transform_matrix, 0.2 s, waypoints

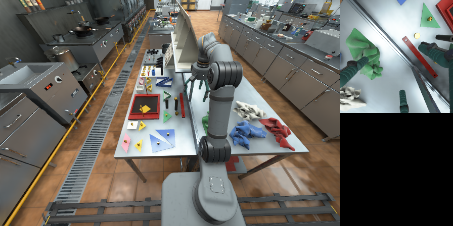R 591 -22 1037, 0 0 -100, 0 100 0, 128. Base. Camera 18 165 1512, 66 -2 -75, -3 -100 0
matrix: -1.000 0.001 0.001 0.591 0.001 1.000 0.004 -0.022 -0.001 0.004 -1.000 1.037; gripper: 0.128
base: 0.000 0.000 0.000

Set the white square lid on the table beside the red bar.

matrix: -1.000 0.001 0.000 0.591 0.001 1.000 0.001 -0.021 0.000 0.001 -1.000 1.037
base: 0.001 0.051 -0.001
